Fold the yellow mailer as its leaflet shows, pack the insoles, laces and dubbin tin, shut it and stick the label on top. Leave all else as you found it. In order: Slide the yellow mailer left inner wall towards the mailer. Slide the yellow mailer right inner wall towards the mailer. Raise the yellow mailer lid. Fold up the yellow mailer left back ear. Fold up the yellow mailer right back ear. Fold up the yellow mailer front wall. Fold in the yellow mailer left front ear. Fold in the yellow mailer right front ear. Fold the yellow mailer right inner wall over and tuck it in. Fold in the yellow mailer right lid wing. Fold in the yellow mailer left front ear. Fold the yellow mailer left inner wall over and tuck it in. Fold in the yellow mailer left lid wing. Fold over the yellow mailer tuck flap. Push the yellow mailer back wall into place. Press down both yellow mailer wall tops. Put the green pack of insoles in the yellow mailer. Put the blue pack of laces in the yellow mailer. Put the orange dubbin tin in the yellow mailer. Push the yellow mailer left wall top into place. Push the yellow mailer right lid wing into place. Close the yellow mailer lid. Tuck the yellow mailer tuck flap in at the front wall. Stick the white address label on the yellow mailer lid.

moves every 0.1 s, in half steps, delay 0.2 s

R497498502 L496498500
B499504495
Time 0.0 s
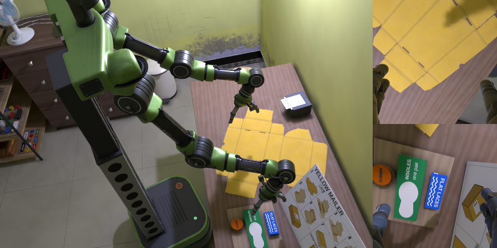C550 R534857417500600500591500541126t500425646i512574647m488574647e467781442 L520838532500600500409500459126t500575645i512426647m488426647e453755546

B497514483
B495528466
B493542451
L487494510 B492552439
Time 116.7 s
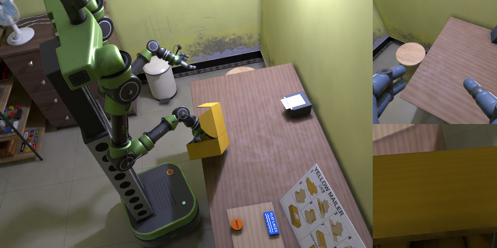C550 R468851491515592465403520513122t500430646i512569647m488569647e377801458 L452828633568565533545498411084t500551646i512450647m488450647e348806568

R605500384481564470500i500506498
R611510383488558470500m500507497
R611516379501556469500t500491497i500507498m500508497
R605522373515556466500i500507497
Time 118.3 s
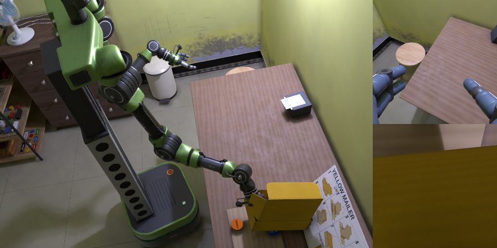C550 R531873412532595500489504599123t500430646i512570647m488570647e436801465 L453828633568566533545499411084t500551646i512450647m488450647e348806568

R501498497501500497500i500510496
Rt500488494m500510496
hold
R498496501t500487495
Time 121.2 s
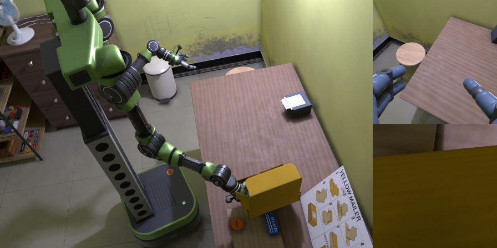C550 R518872443550583525463495593124t500429646i512570647m488570647e408808479 L453828633568566533545499411084t500551646i512450647m488450647e348806568

R458508617502472499500i500516493m500512495
R454512615502466499500
R451514614502462499500
R451514614502460499500
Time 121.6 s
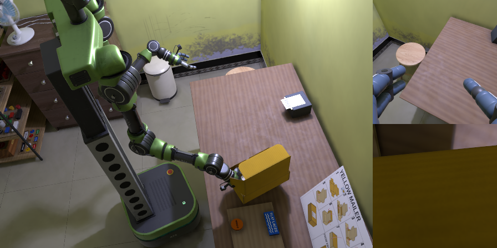C550 R512874461546583532450495586124t500429646i512569647m488570647e397808483 L453828633568566533545499411084t500551646i512450647m488450647e348806568

R452516616502458499500i500517492m500513495
R452516616502458499500
R453516613502458499500
R453516613502460499500
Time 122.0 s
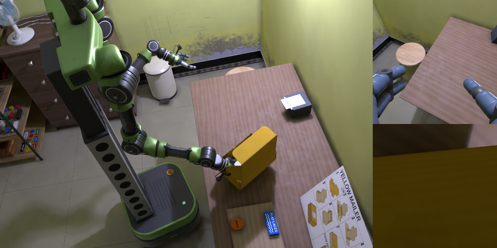C550 R503877482537583542430495571124t500429646i512570647m488571647e388807483 L453828633568566533545499411084t500551646i512450647m488450647e348806568

R461518598502464499500t500483492
R471522571502472499500i500517492m500512495
R483526539502480499500
R494532517502486499500
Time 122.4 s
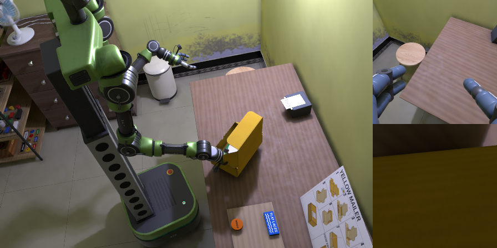C550 R496880499527583549416495554124t500429646i512570647m488571647e385806481 L453828633568566533545498411084t500551646i512450647m488450647e348806568

R497532504498488501500
R498526497491486505500
R494516494476480511500t500482491
R490506494461472517500i500518492
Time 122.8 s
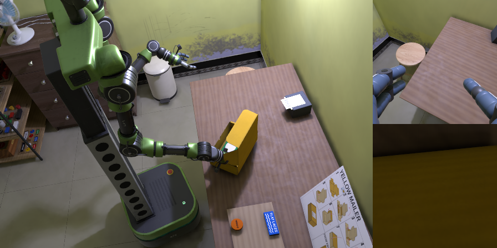C550 R495887501520585549411495546124t500429646i512570646m488571647e387806481 L453828633568566533545498411084t500551646i512450647m488450647e348806568

R488498495452464520500
R488496495446460519500
R488496495447456516500
R491496496447452511500m500511495
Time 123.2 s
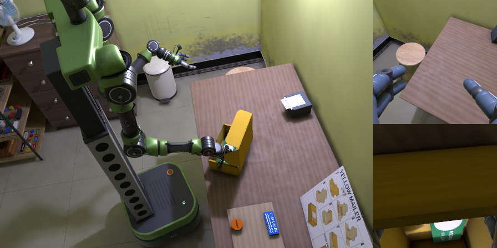C550 R493887500504596529405495530125t500428646i512571646m488571647e392807479 L453828633568566533545498411084t500551646i512450647m488450647e348806568

R491498496451452507500i500517493
R493498499455456502500
R493500499468466500500
R496500500481480499500i500516493
